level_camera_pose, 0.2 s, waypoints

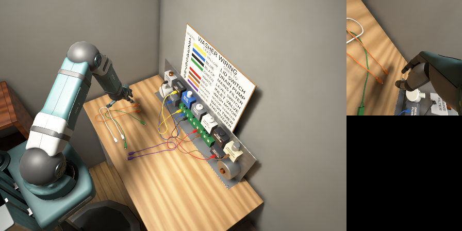R -165 1012 858, 43 90 13, -27 -1 96, 15, tips 15 25 124, 16 68 126, 6 43 74. Base. Camera 1134, 6 80 59, 100 -7 0
R459753464543590513473499596015t500500500i500500500m500500500 B500500500

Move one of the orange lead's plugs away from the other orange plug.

R461777476527596502491500600016
